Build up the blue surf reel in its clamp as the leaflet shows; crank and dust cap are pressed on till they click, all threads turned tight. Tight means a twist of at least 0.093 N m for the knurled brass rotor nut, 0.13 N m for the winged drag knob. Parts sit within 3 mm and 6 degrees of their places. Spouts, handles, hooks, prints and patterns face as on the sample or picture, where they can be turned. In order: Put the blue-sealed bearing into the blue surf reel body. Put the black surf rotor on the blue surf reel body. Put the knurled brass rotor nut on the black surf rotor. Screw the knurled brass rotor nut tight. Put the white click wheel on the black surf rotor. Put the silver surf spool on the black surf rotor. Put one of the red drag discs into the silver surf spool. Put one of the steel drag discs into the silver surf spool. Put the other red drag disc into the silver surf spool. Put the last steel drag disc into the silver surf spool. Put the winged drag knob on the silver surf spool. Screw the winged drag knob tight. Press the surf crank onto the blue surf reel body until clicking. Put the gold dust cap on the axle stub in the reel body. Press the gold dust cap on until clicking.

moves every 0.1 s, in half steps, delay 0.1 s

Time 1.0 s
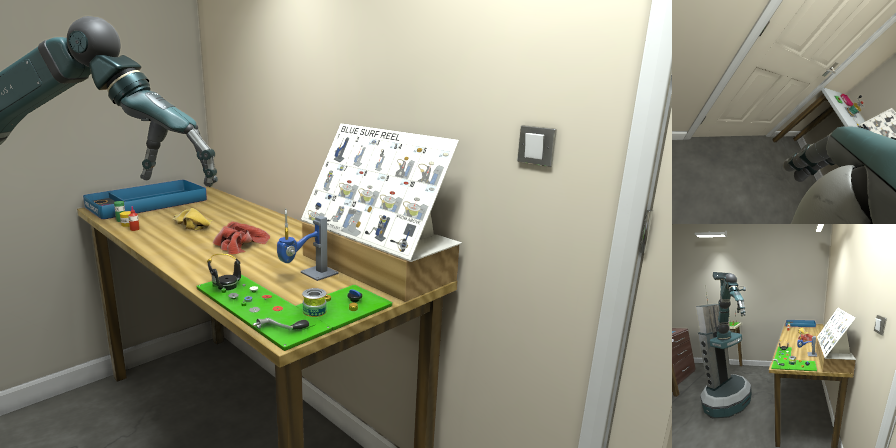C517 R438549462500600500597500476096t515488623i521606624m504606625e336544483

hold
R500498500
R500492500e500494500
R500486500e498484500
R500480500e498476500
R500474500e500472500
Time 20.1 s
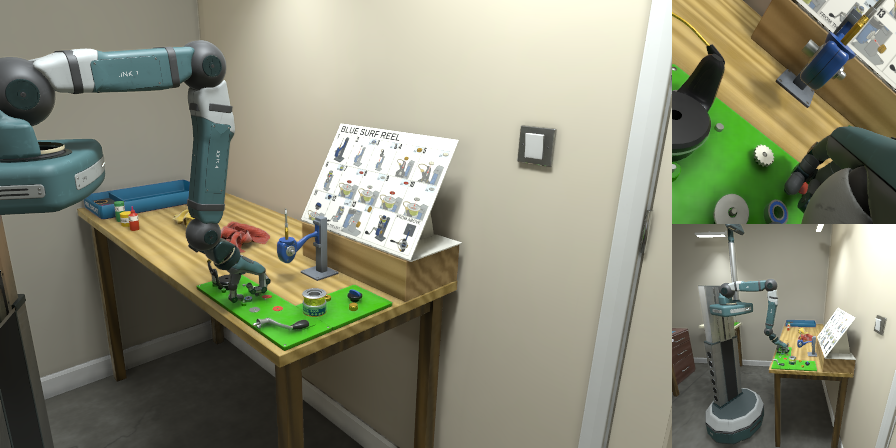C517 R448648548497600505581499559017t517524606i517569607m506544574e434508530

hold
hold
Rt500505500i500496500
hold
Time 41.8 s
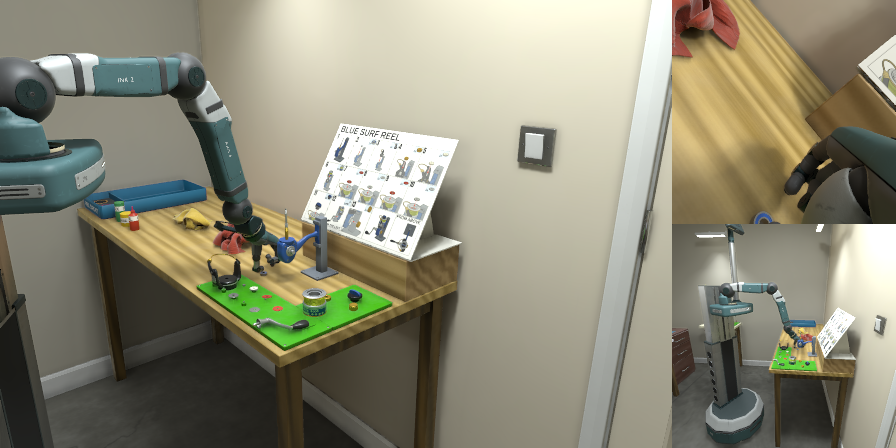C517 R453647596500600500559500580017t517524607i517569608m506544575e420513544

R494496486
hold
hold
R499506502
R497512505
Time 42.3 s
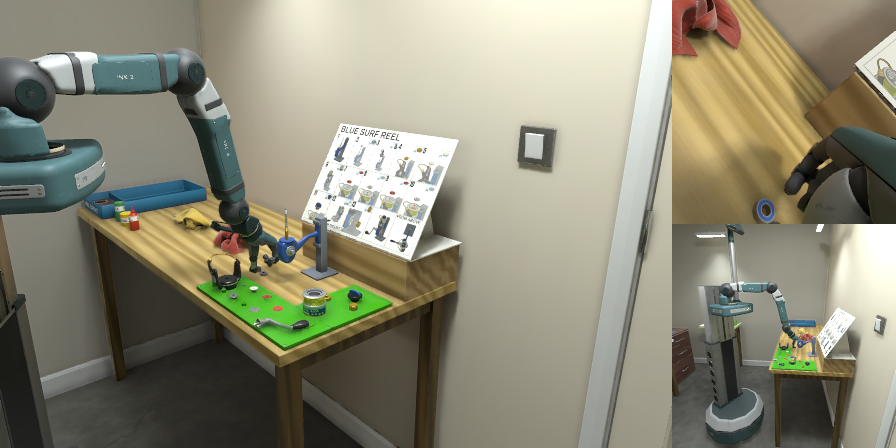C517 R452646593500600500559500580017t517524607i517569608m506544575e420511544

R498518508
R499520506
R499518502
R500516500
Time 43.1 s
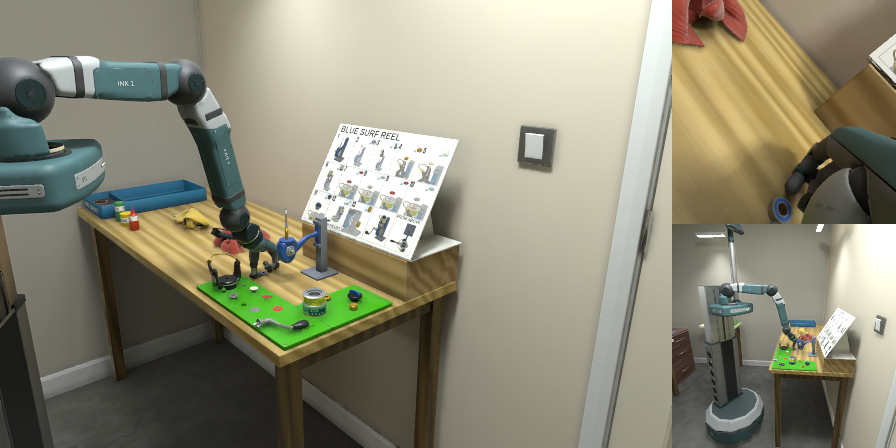C517 R452651595500600500559500581017t517524607i517569607m506544575e420516544

Ri500495501
Ri500495500
Rt500502500i500495500
Ri500495500
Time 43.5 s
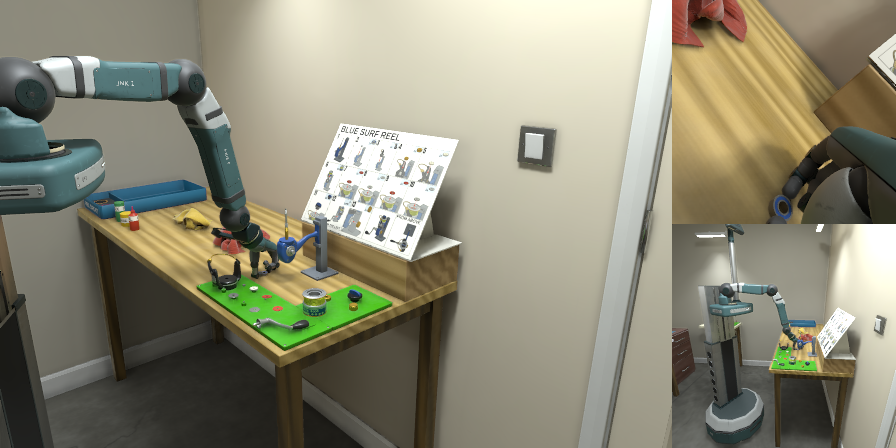C517 R452651595500600500559500581009t517529607i518563608m506544575e420516544

Rt500503500i500498501
Rt500500499i500499499m500500499
Rt500502498i500498498m500500497
R498504499
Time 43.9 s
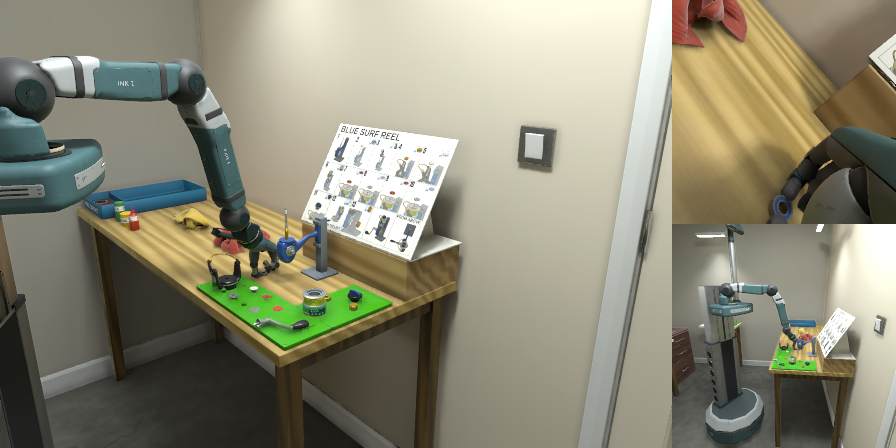C517 R452651595500600500559500581007t517530607i518561608m506544574e420516544

Rt501503499i501496499m500500497
Rm500500497
Rm500500497
Rt500502499m500500497
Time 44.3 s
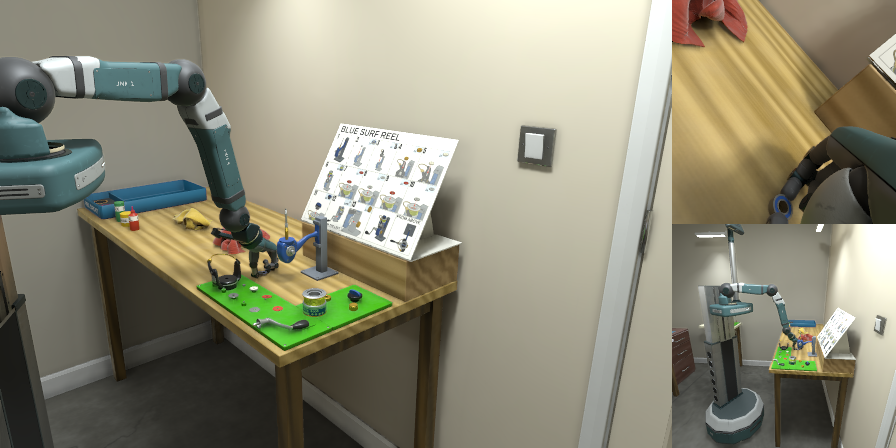C517 R452652595500600500559500581006t518531606i518561607m507544570e420516545

Rm500500497
hold
R500498500m500500497
R500494500
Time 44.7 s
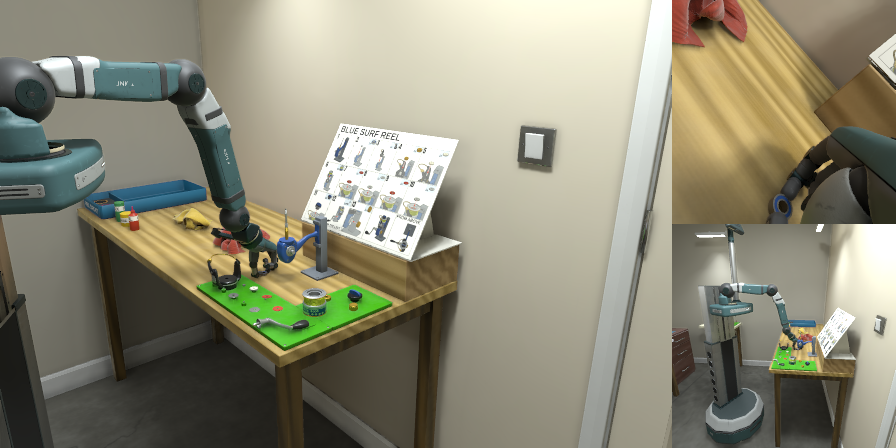C517 R452651595500600500559500581006t518531606i518561607m507544567e420516545

R500486500
R501480498
R501474498
R500470500
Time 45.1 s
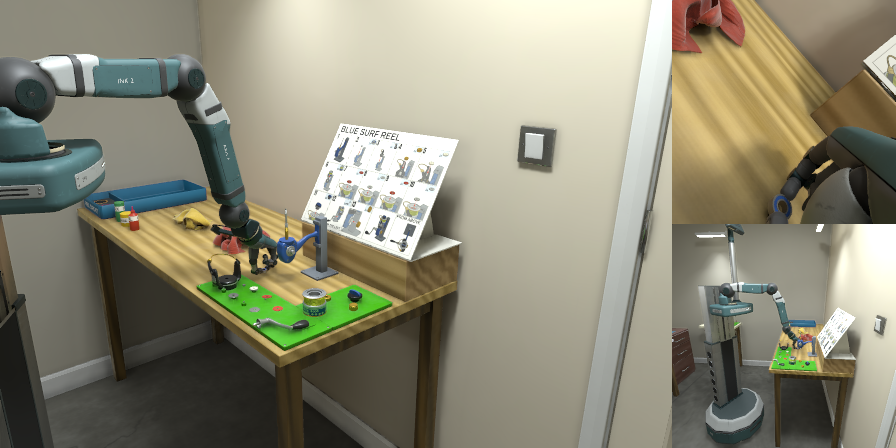C517 R452648594500600500559500581006t518532606i518561608m507544565e420514544

R500472500
R500478500
hold
hold
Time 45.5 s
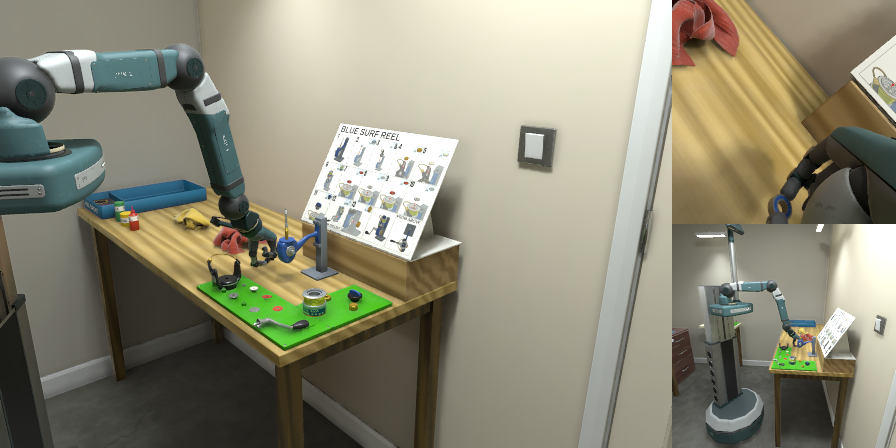C517 R452643595500600500559500581006t518532606i518561608m507544565e420508544

hold
hold
R504488497
R507474495500502500500
R516450490500504500500
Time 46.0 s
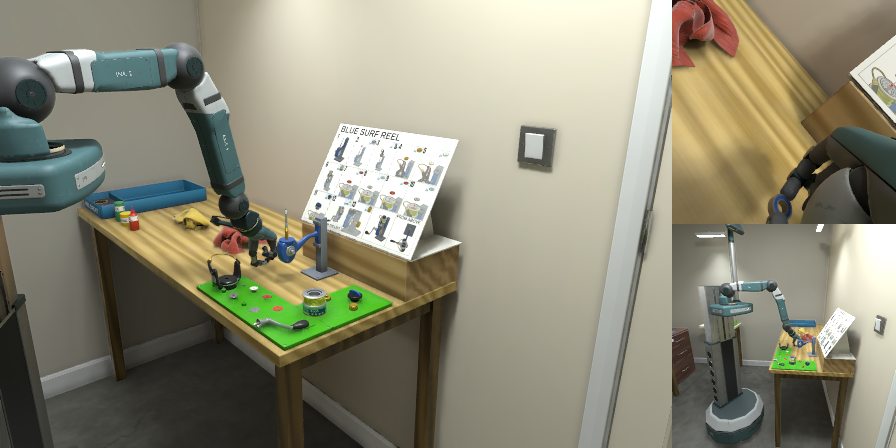C517 R452642594500600500559500581006t518532606i518561608m507544565e420507544

R523432485500504500500
R531414482501506498500
R534408481501506498500
R535404480498506499500
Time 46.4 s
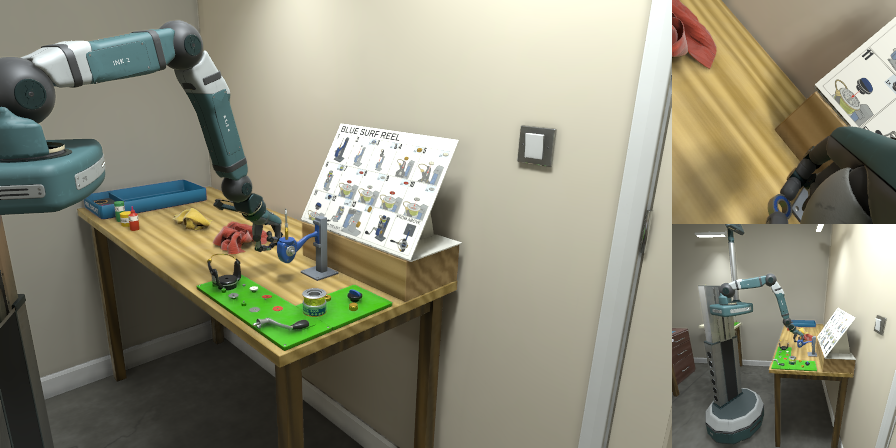C517 R457629592501600500562499579006t518532606i518561608m507544565e421495540

R535404480498506499500
R535402480501506498500
R534404477501506498500
R531418471498506499500
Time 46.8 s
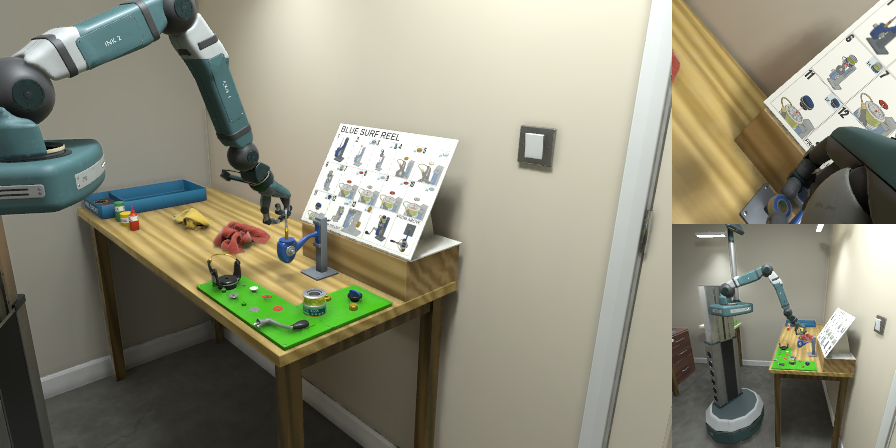C517 R464608588502600501565498576006t518532606i518561608m507544565e420478532

R530434464498506499500
R523458464498506499500
R513480471500506500500t499501500m500501499
R505494485
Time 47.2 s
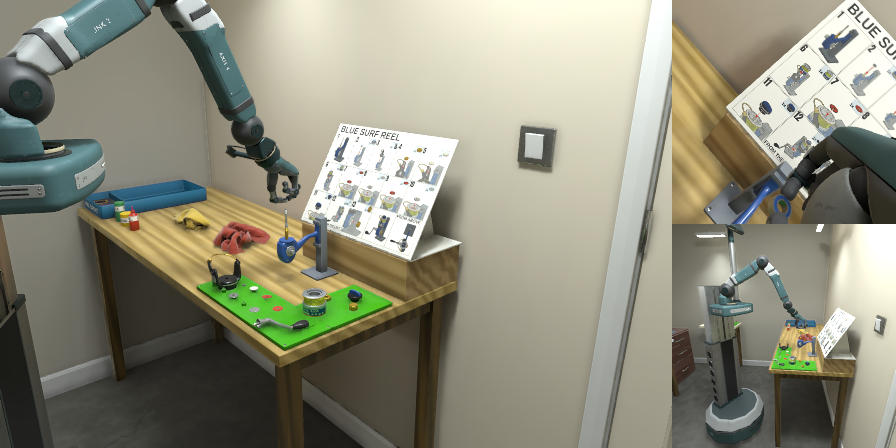C517 R470594581503600500569498573006t518532606i518561608m507544565e418467525

R503500495
hold
hold
hold
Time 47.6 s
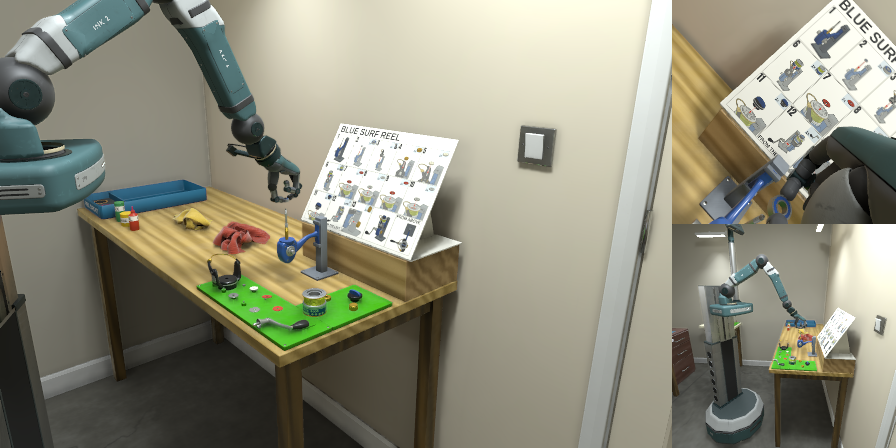C517 R470593579503600500570498572007t518531607i518561608m507545564e418466523

hold
R502504501501498498500
R502508501
R502514501
R500516500500500500500
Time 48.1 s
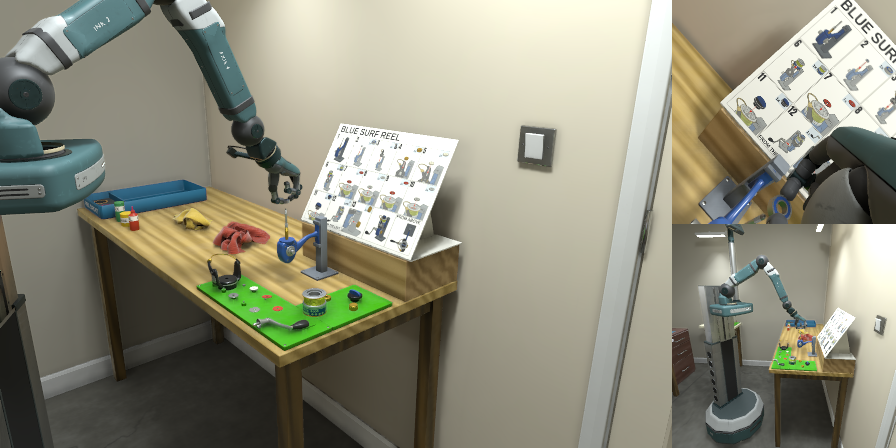C517 R471594579504600500569497572007t518531607i518561608m507545564e419467524

R500518500
R500516500
R500514500
R500512500
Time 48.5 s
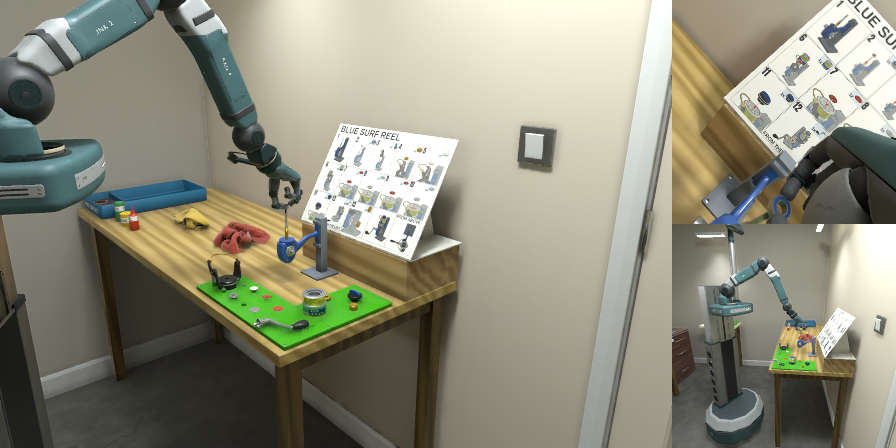C517 R471598579504600500569497572007t518531607i518561608m507545564e420469525

hold
R500502500
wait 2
Rt500501499i500498499
Rt500500501i500499500
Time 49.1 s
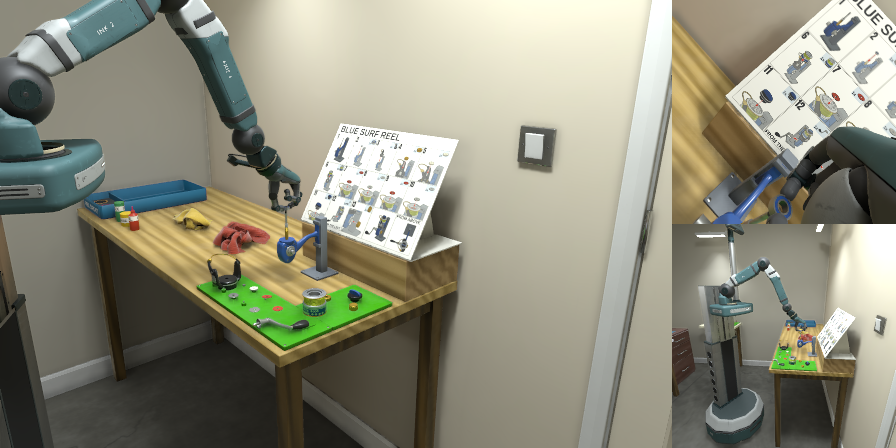C517 R471599579504600500569497572007t518531607i518561608m507545564e420470526

Rt500498500i500502500
Rt500495501i500504500
Ri500504500
Rt500497500
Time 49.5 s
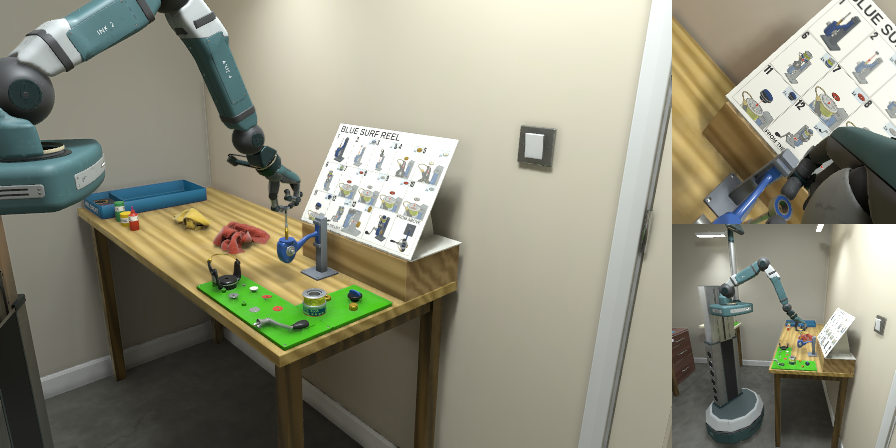C517 R471599579504600500569497572010t518529607i518563608m507545564e421470526

Rt500500499i500502500m500499504
Ri499501500m500500506
R500496500502502501500i499501500m500500506
R498492499503506504500m500500506
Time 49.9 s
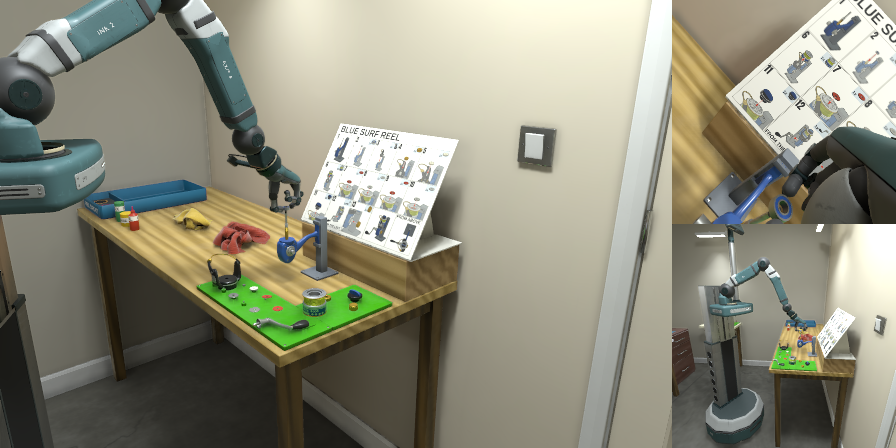C517 R471599579504600500569497572014t518526607i518566608m507544566e421470526

R498490499507514508500
R499490497512522513500m500499503
R501494498512526515500
R501496498509522513500
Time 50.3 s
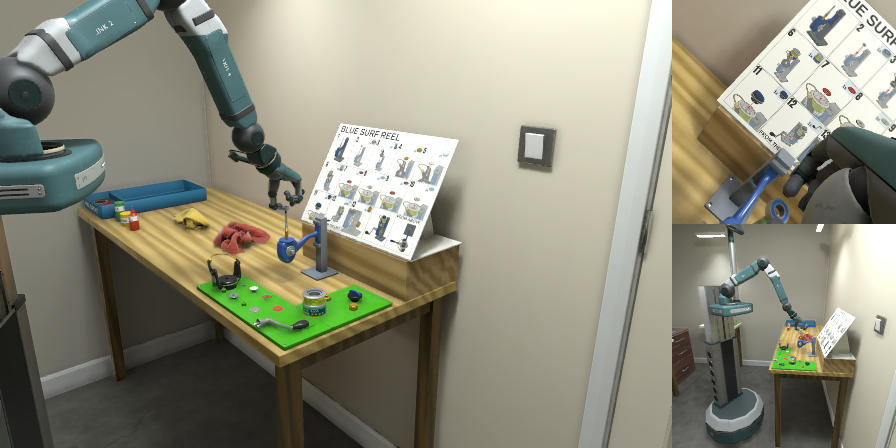C517 R470597580499600505576498565013t518527607i517566608m507544573e420469525

R500498500507514508500m500500501
hold
hold
hold
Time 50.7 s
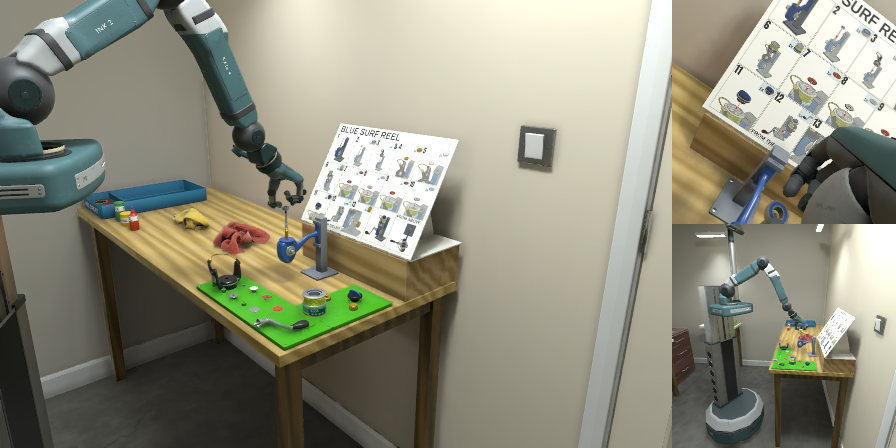C517 R470597580493599511583500556013t518527607i517566608m507543574e420469524

R501500498t500505500i501495500
hold
Rt500505500i501495500
Ri500497500
Ri500498500
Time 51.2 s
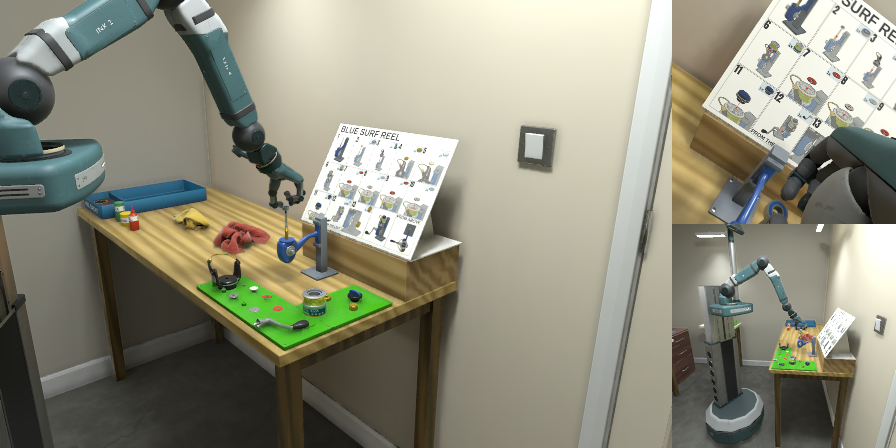C517 R470597580493599511583499556006t518531607i518562608m507543574e420469524

Rt500498500i500499500
Rt500501498i500496498m500500499
Rt500502500i500499500m499500500
Rt500503499i500497499m500500499
Rt500501501i500501501m500500501
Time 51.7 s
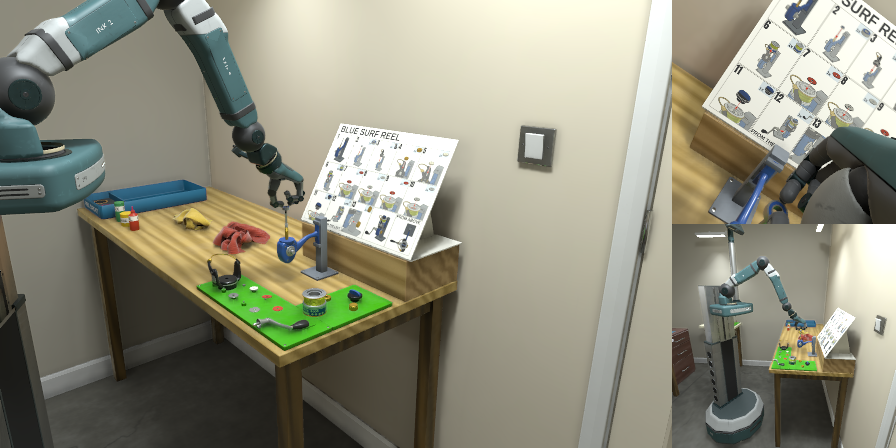C517 R470597580493599511583499556003t518533606i518558607m506543574e420469524

hold
hold
R500504500499502502500
R500506500
R500510500
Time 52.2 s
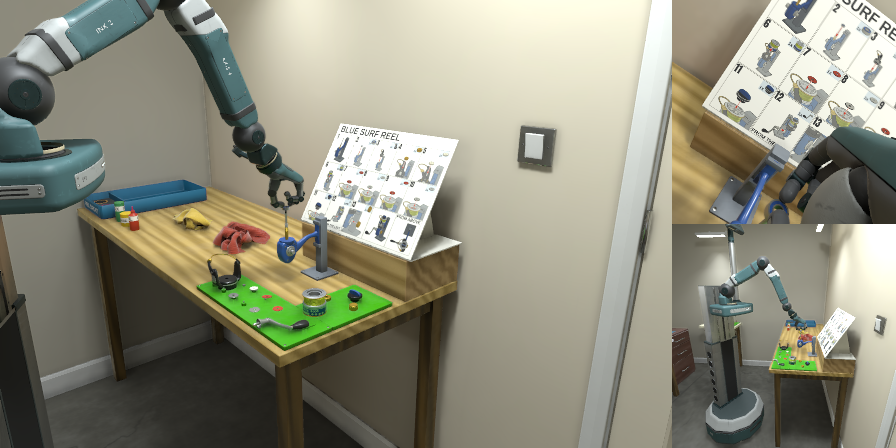C517 R470597580492599511583500555002t518534606i518559608m506543575e420469524

R498516499502502501500
R498524499505508503500
R498530499509514505500i499501501
R498532499514520507500
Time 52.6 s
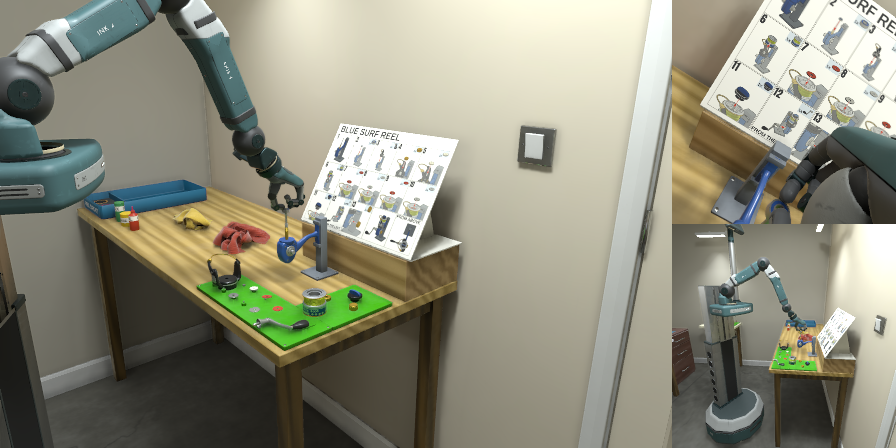C517 R470600580492599514585500552001t518535606i519559607m506543575e421471525

R499534497516522508500
R499534497516522508500i499502501
R498534499516520508500t500498502
R498534499511514505500i499502502
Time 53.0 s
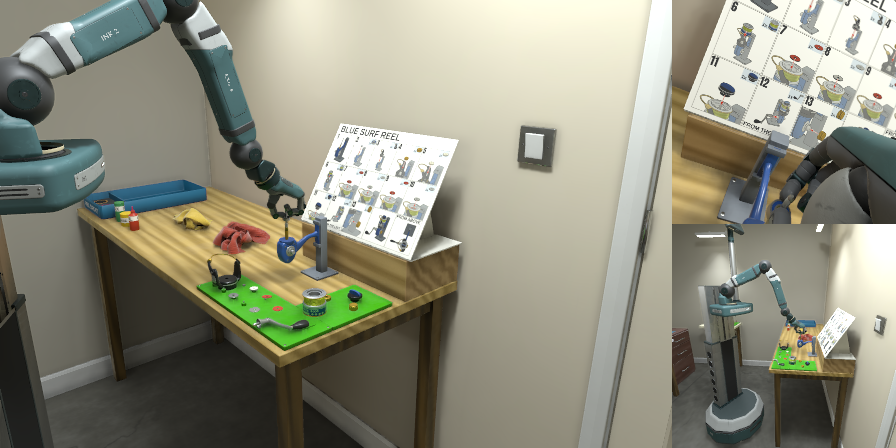C517 R470605580490596527592499538001t518535605i518559607m506543575e424475527

R498534499
R499532502
R499532502t500497503
R500534500
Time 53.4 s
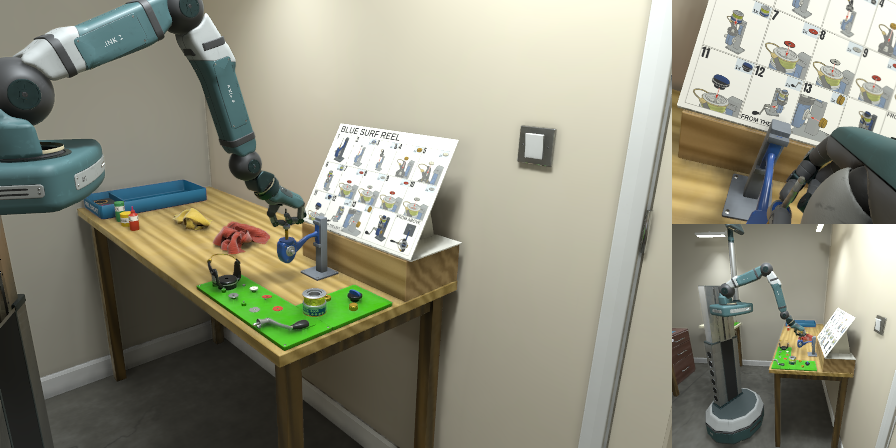C517 R470610580489595530594500534001t518535606i518559608m506543575e425480528

R500534500
R498534499499500502500t500496503
R497534501
R499532502t499496503i499503502
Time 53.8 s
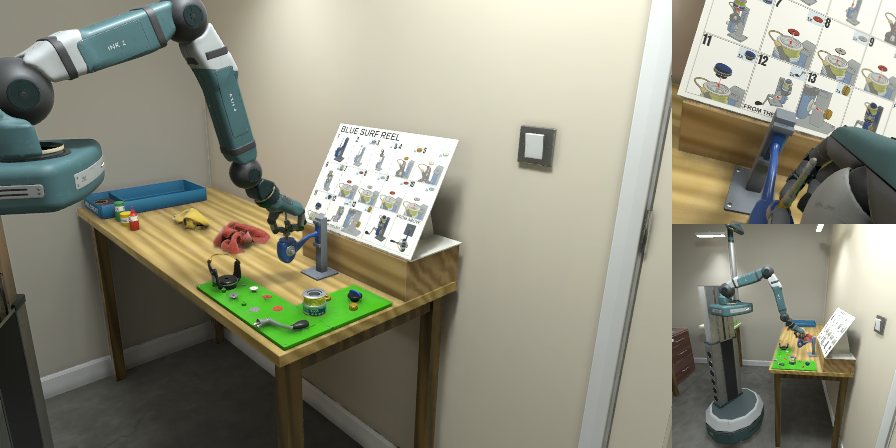C517 R470615580489595530594500534001t518535606i518559607m506543575e427484529

R499528502
R498524499
R498524499
hold
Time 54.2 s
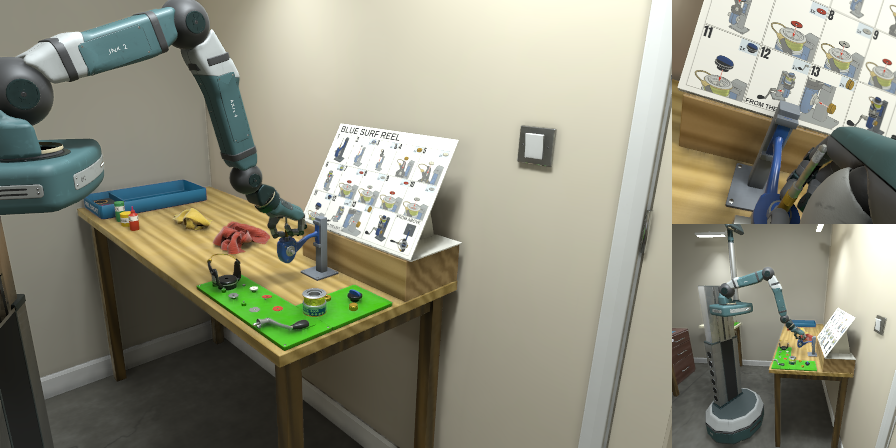C517 R470618580490595531594499534002t519534606i518560607m506543575e428487530

Rt498497503
Rt499500501i500500501m500500499
Rt499503499i500497499m500500497
Rt499504499m500500498
R497512501t499501501i500500501
R497500501t498495502i499506502m500500501
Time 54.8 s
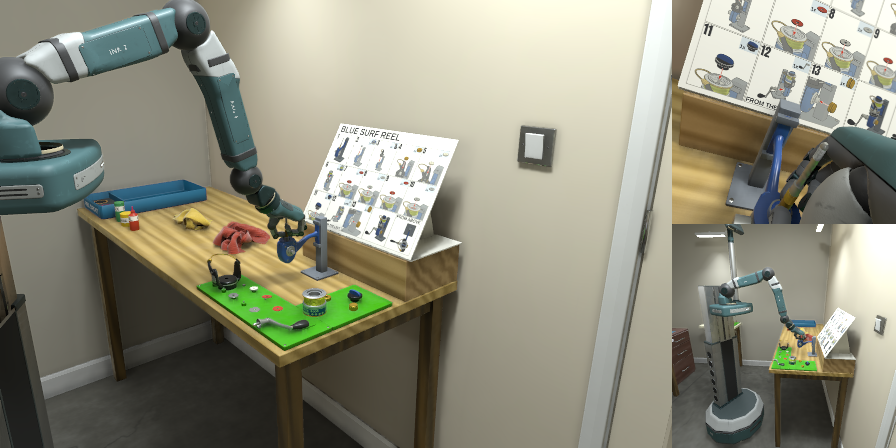C517 R470619580489595530594500534000t519535604i519558605m507543573e428488530

R499488502t498492504i498509503m500500502
R499472502t499491504i499509502
R498450499t499495501
R498434499t500498499i500502500
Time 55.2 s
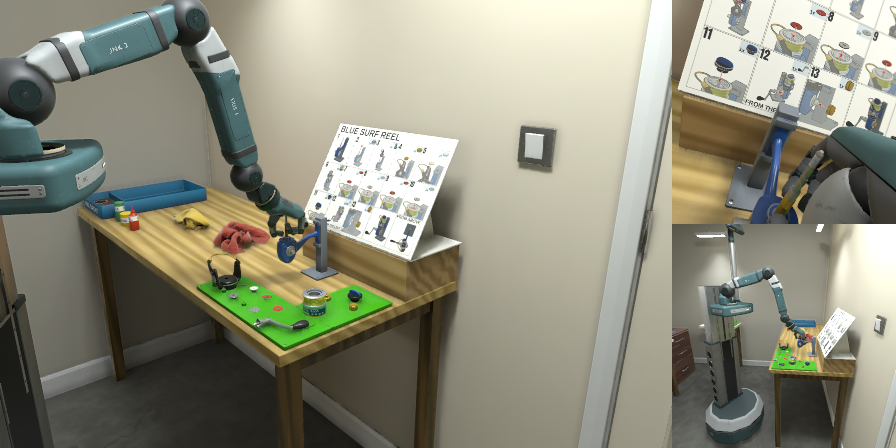C517 R470617580489595530594500534008t517530606i518564608m507543574e427485530

R500426500
R499424502
R497424501
R489432499498496499500
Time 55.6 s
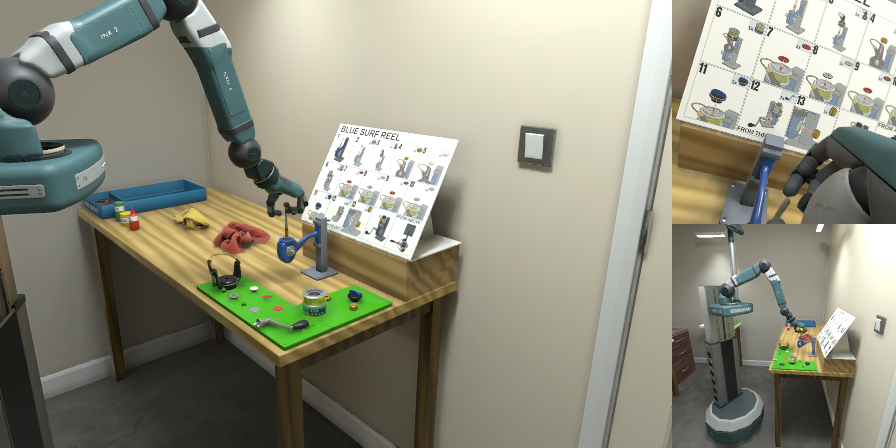C517 R470601580489595530594500534013t517527606i517567608m507543574e422472525

R462472494493486496500
R437520492488474494500
R425548489485470490500
R423556488485468490500
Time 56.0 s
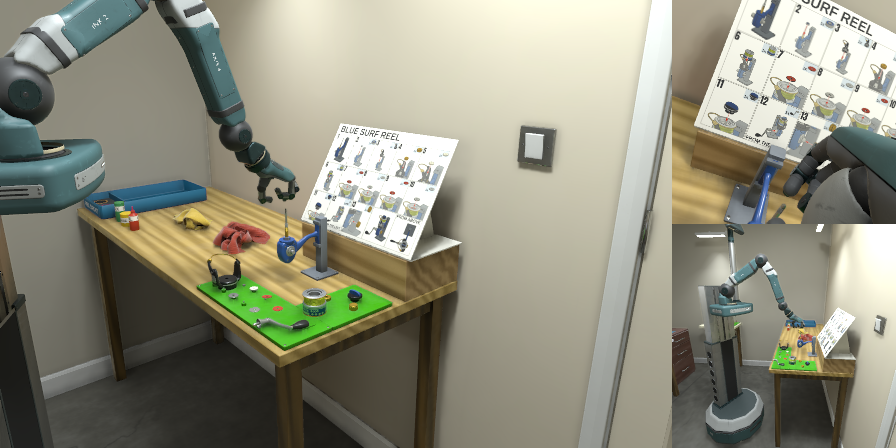C517 R463595579489596524590499543013t517527606i517567608m507543574e417465524

R424558486487468491500
R425560484487468491500
R428560483487470491500
R429562482487470491500
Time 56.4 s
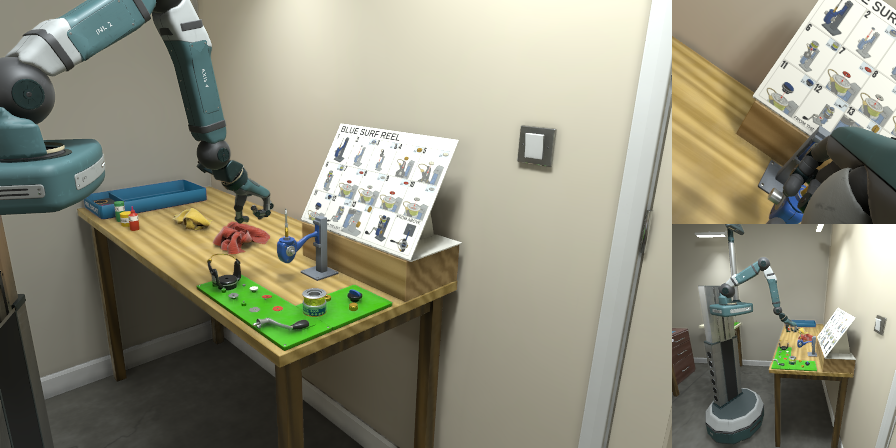C517 R447607575492599512578498563013t517527606i517567608m507543574e416471530

R435560483489470490500
R444556483489472490500
R457542487492480494500
R472526493495488497500
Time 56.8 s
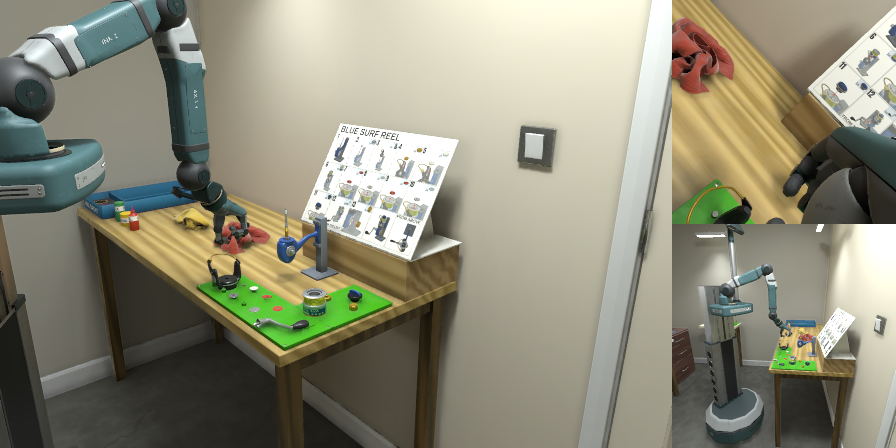C517 R434619570498600502562499578013t517527606i517567608m507543574e415479537

R487512495
hold
hold
hold
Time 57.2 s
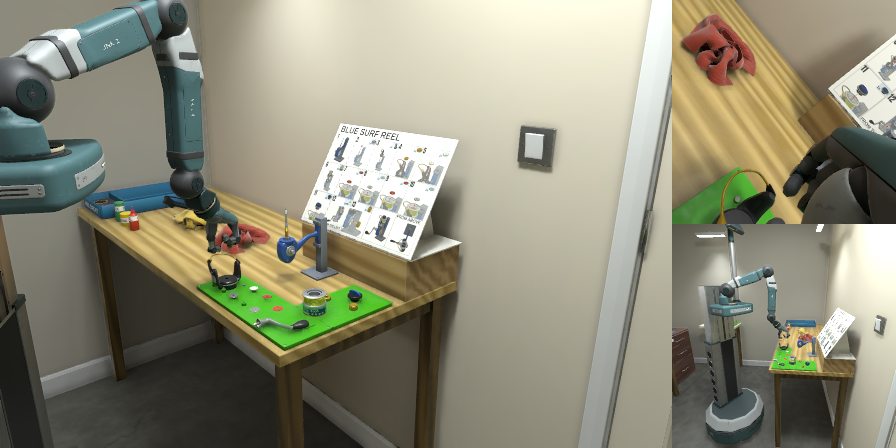C517 R430623569499600500558501582013t517527606i517567608m507543574e414482540

Rt500499502i500501502
Rt501494509i499508511m499501511
Rt500480517i501523517m498514535
Rt500469516i503533514m499537547
Rt500468508i506528505m501558538
Rt499480501i506514499m502545517
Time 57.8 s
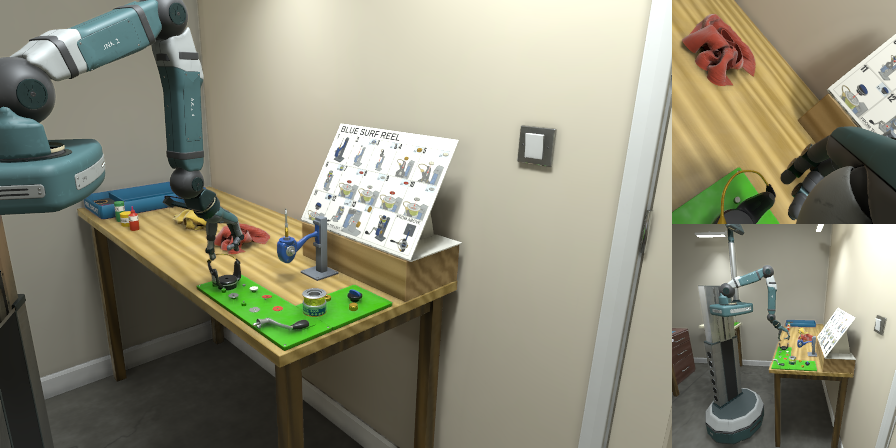C517 R430623569499600500558501582063t518503625i519597626m505564617e414482540

Rt498490498i504505499m501528502
Rm500513499
Rt498498499
hold
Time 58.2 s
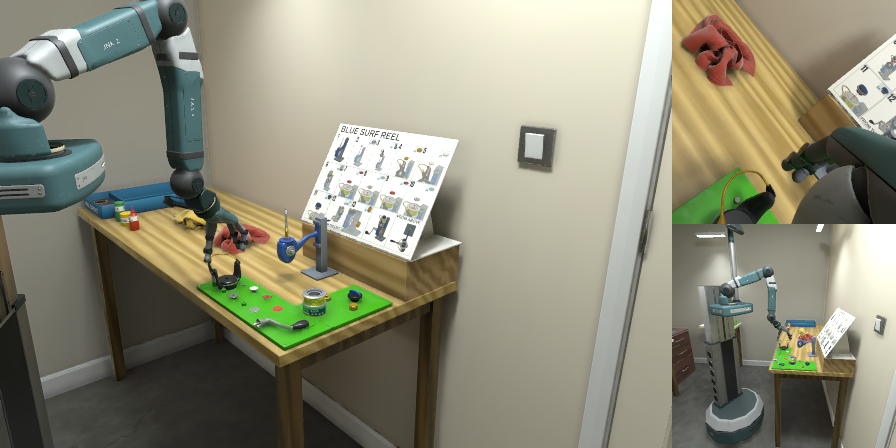C517 R430623569499600500558501582096t516488623i524605625m506604625e414482540

hold
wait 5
R500512500504504502500
R500526500504510505500
R501536498504510505500
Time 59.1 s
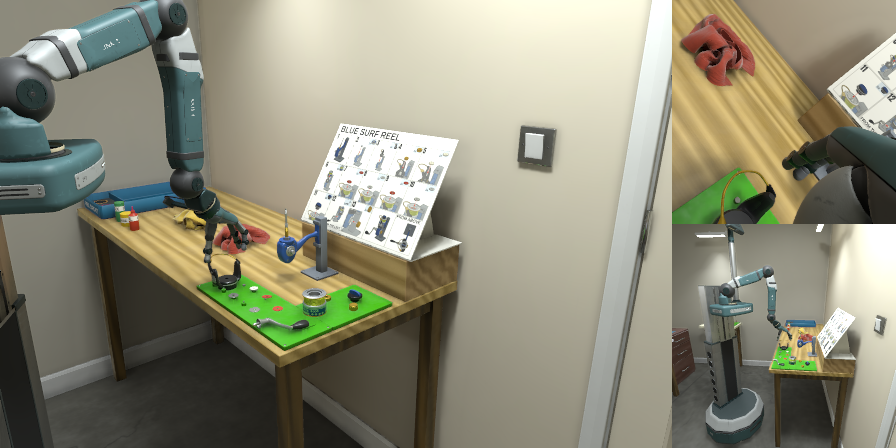C517 R430624569499600501559500581096t515488623i524606624m506606625e414483540

R500538500504506502500
R500542500
R500540500
R501534498
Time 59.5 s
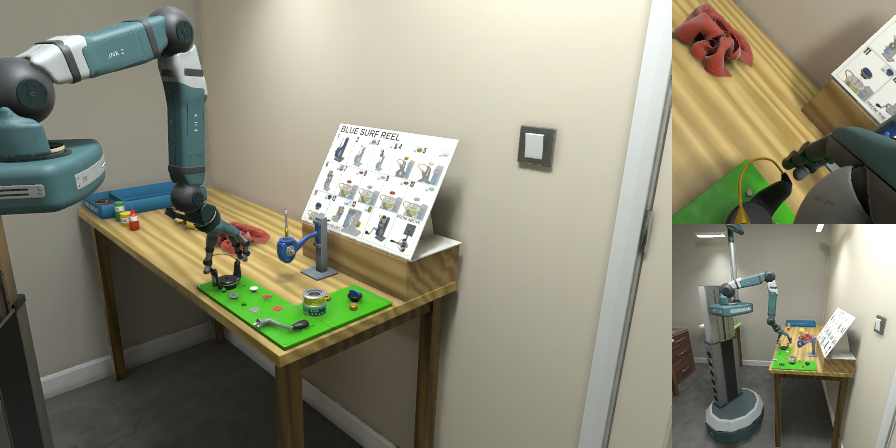C517 R430632570497600503563500578096t515488623i524606624m506606625e416491542

R501528498
R498516499
R498506499
hold
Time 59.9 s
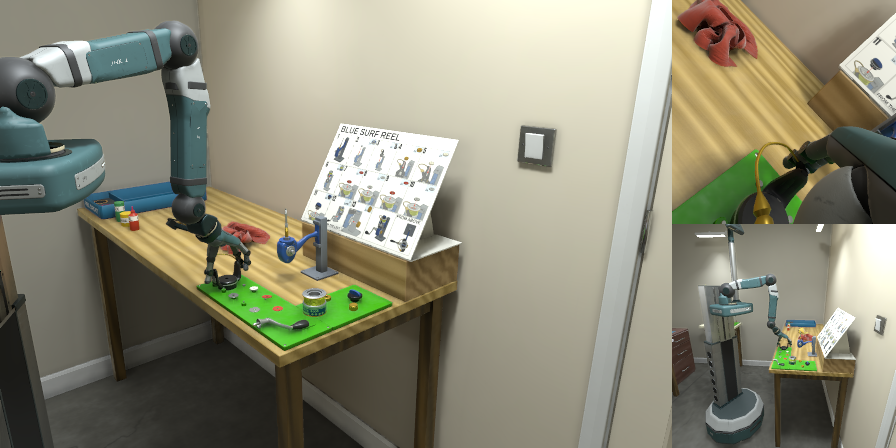C517 R430638569497600503563499578096t515487622i524607624m506606625e417497543

Rt500507502i500495502m500494500
hold
Rm500494500
Ri500498501m500494500
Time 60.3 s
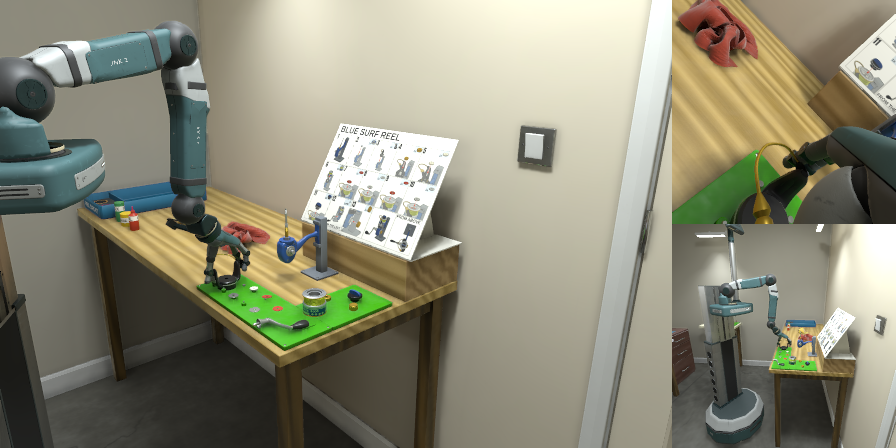C517 R430638569497600503563499578096t514487623i524607624m506601625e417497544

Rm500494501
Rm500494500
Rm500495500
Rm500495500
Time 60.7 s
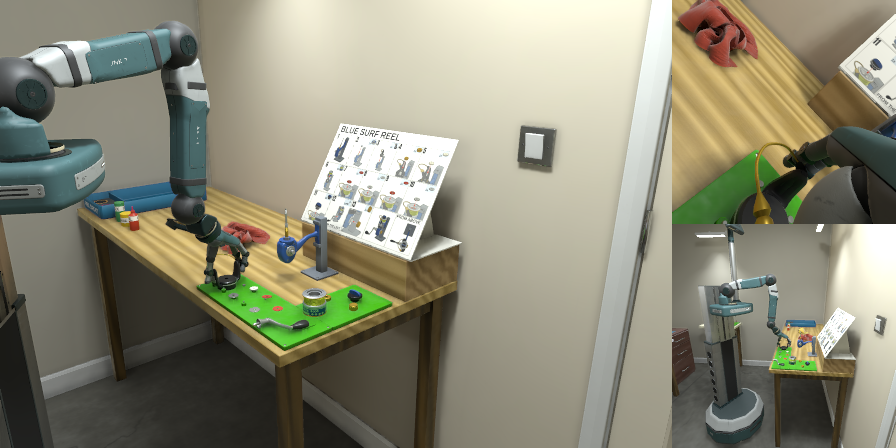C517 R430638569497600503563499578096t514488623i524608623m506594625e417497544

Rm501500500
Rt501513503i499494502m500497500
Rt501521504i499490503m500493500
Rt501527504i499487504m500490499
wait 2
R501498498
R501490498
R502480501
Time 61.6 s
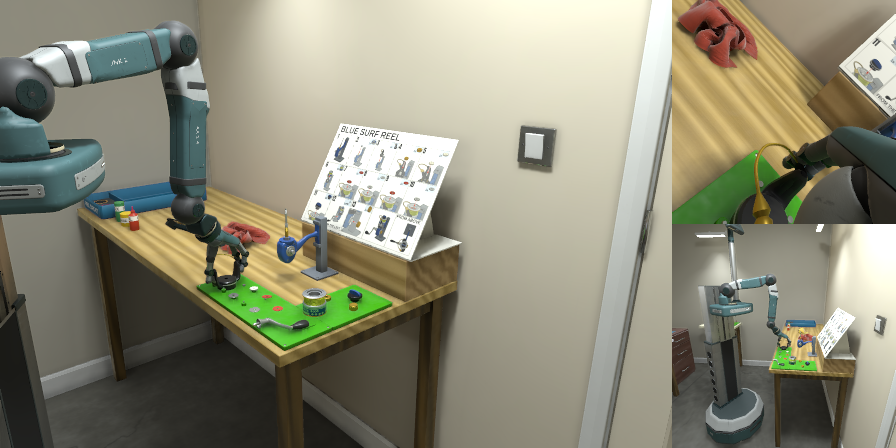C517 R430637569497600503563499578093t514491623i524607624m506592625e417497543

R504468502
R513450502499502502500
R524432506500504500500
R540418509500506500500
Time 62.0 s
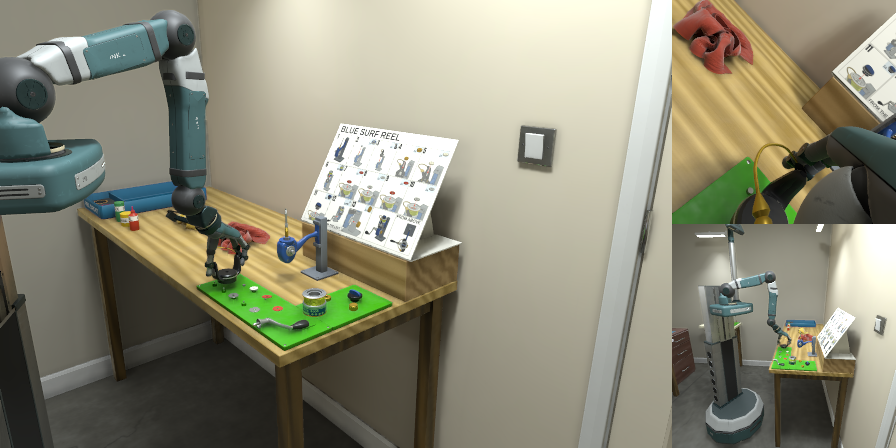C517 R431631570497600503563500578093t515492623i524607624m506592625e417490542

R552410513500508500500
R556408513500510500500
R556408513500508500500
R559408512500508500500
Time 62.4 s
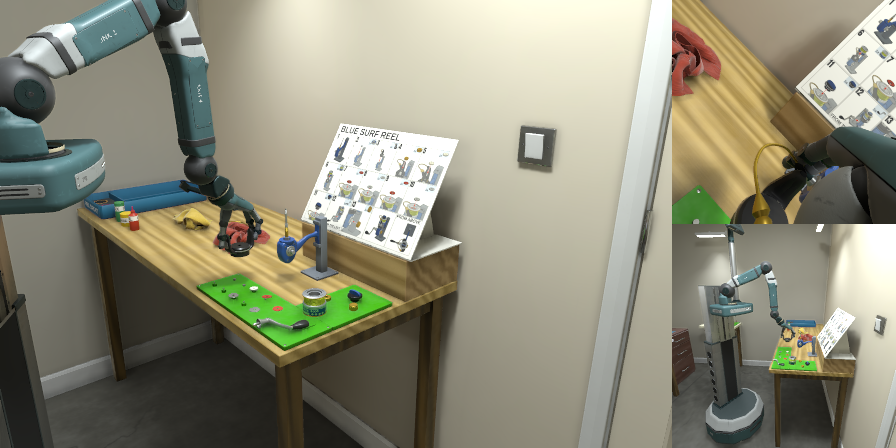C517 R441613572497600503567500574093t515492623i524607624m506592625e415474533

R559408512500508500500
R561410513500508500500
R562414516501508498500
R569436519501506498500
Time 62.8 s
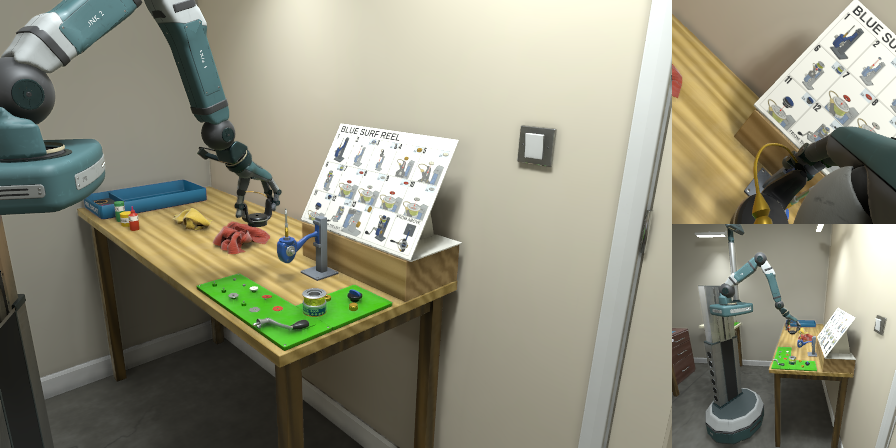C517 R452596575497600503571500570093t515492623i524607624m506592625e412461523

R574458522500506500500
R560482519500506500500
R539496511
R518502505
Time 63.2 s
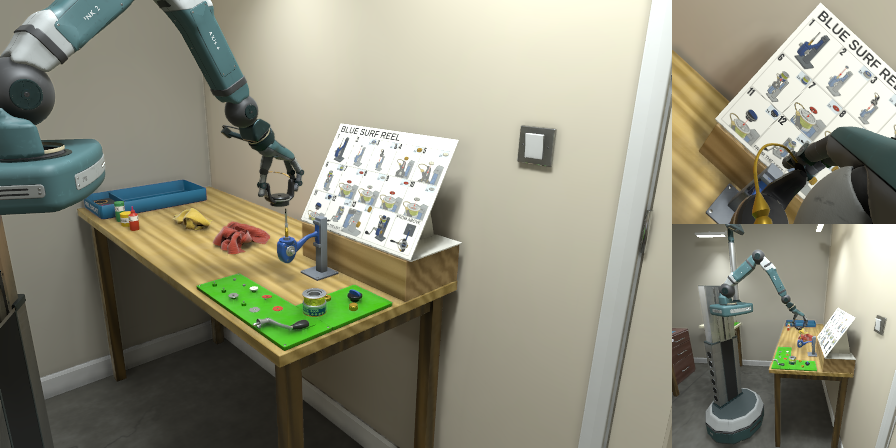C517 R467584580497600504575500566093t514492623i524607624m506592625e414459520

hold
hold
hold
hold
hold
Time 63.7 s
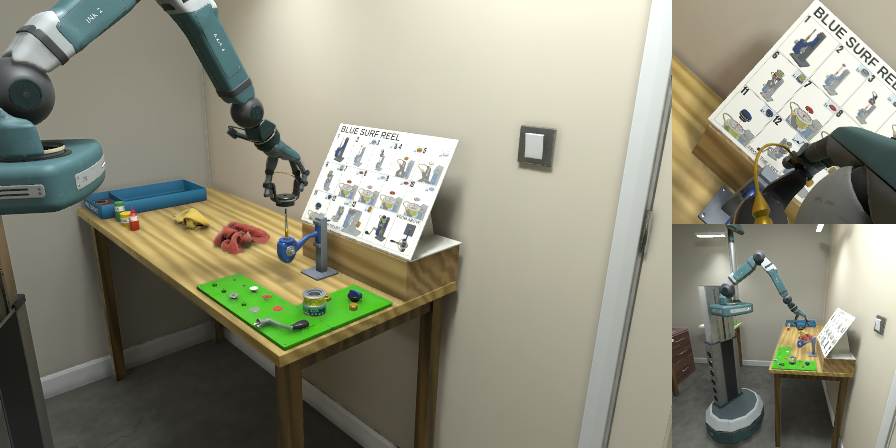C517 R470584580498600504575499566093t514492623i524607624m506592625e415460520

R499498497
hold
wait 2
R504500502
R504500502500502500500
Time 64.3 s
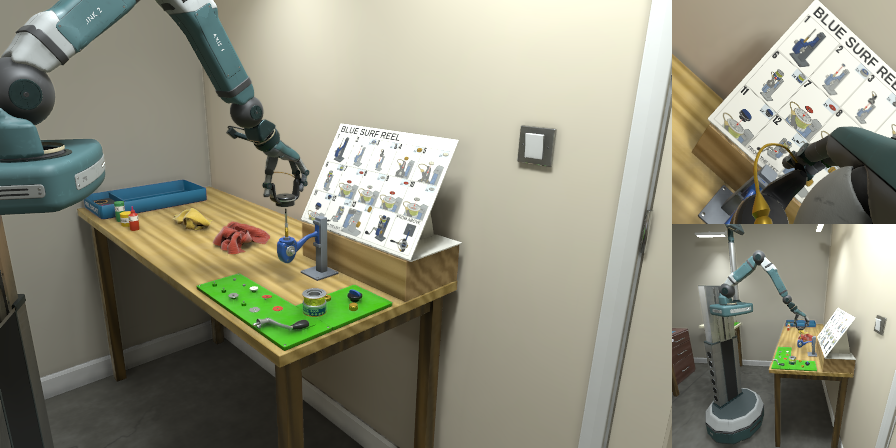C517 R469584580498600504575499566093t514492623i524607624m506592625e415460520

R504506502
R500514500
R500518500500500500500
R500518500
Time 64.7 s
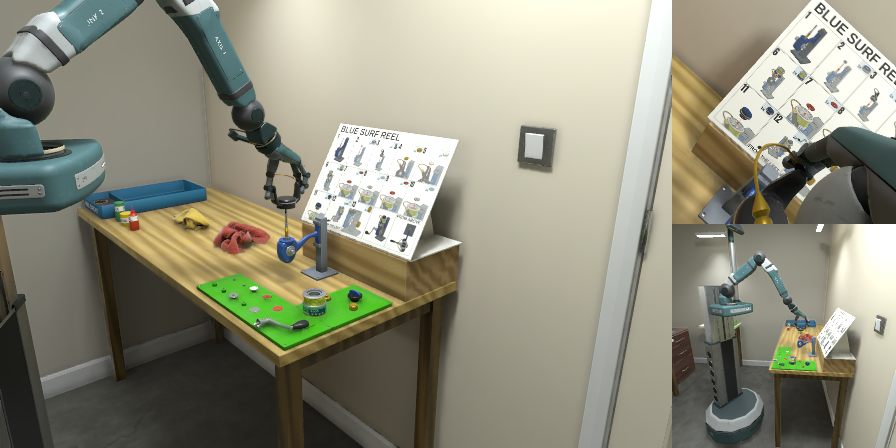C517 R470586580498600504576499565093t514492623i524607624m506592625e416461521

R500522500
R500530500
R500530500
R500524500
